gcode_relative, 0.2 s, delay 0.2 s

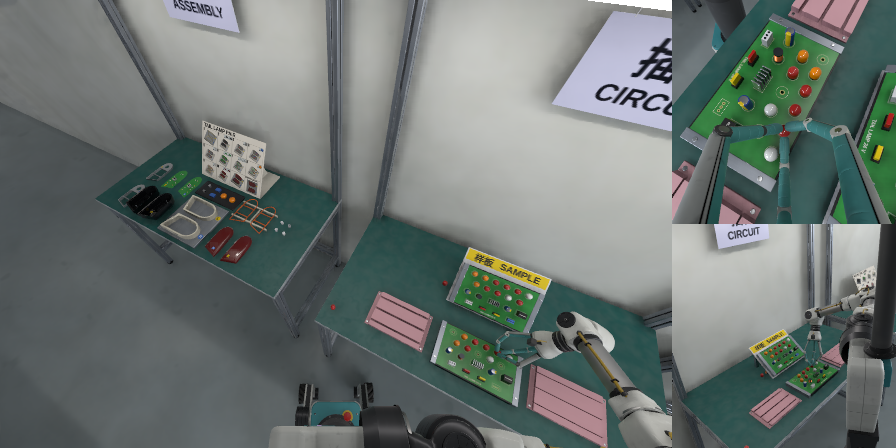R 278 -600 799, 3 46 -89, 88 -43 -20, 9, tips 0 -9 196, 9 3 197, -12 8 198. Base. Camera 71 -18 1881, 59 1 -81, 0 -100 -1

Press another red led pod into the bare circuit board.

G91 G1 X-0.2 Y-0.3 Z-2.4 A0.0 B0.0 C0.0 S27.1
M100 (thumb) 0.0 -6.1 3.9
M100 (index) 7.3 4.5 5.7
M100 (middle) -9.0 4.0 6.6
